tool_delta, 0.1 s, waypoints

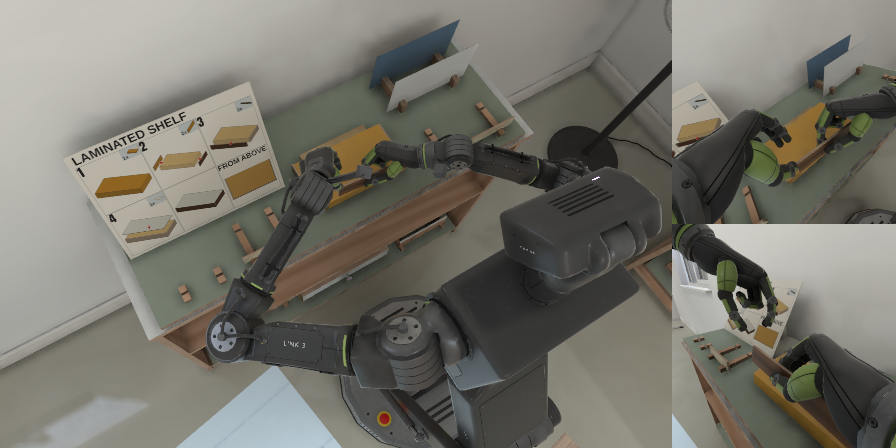R 130 1086 557, -59 72 -36, -76 -34 55, 0, tips 25 41 122, 22 57 126, 5 45 121, -10 43 56, -22 41 51. L 54 1015 525, 33 94 11, 23 4 -97, 31, tips 15 -24 124, 23 -69 126, 6 -70 125, -10 -40 66, -22 -39 60. Base. Camera 1222, 5 93 37, 100 -5 0

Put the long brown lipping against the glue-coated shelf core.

R502501501500499501500t499518492i498486495m500496497r500498500l501499501 L504499499499502496501t500500500i500499500m500500500r500500501l501500500 B500500500
